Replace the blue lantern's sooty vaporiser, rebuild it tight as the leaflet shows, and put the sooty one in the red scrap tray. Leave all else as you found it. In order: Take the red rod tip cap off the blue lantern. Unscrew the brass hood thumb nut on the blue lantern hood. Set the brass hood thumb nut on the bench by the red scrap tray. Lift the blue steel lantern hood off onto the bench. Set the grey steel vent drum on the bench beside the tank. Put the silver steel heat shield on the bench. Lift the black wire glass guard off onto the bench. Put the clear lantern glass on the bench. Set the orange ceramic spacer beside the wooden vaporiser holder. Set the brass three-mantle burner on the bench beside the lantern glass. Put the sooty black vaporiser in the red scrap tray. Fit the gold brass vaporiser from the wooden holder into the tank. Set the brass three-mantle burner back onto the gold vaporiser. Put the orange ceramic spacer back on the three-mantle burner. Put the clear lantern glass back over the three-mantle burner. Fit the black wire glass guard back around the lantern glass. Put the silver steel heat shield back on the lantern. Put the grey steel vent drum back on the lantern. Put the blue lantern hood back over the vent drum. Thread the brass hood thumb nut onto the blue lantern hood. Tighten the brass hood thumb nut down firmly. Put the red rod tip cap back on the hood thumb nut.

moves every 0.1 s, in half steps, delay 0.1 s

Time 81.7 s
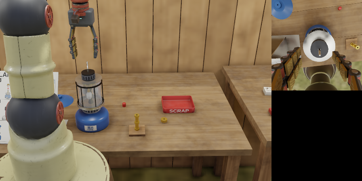C529 R449622552500600501600500493071e444505458

R506500494
hold
hold
R501512496
R501532497
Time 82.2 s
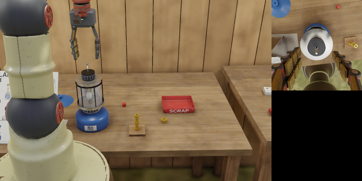C529 R450622551500600500600500493071e444504457

R501556497
R502566499
R501564497
R501548497
R502532495
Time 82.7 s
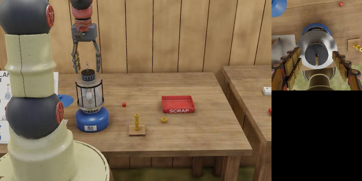C529 R450638551500600499600500493071e445509464

R502518495
R501506497
hold
hold
R502496499500500500474
Re500496513
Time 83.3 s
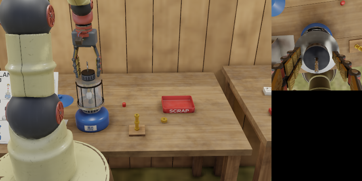C529 R450642551500600500600500493071e445510466

hold
hold
hold
hold
hold
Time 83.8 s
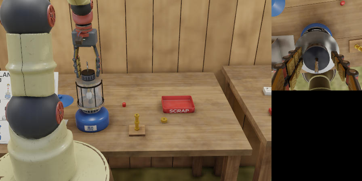C529 R450642551500600500600500493062e445510466

hold
hold
hold
hold
hold
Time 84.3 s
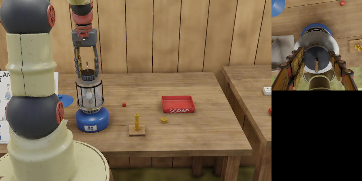C529 R450642551500600500600500493054e445510466

R501480497
R501460497
R501438497
R502428495
R501426497
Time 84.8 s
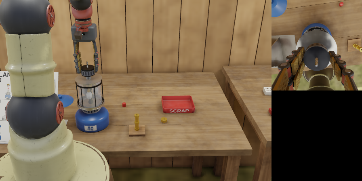C529 R450635551500600500600500493054e444507463

R501434497
R501450497
R502466499
R502484499
hold
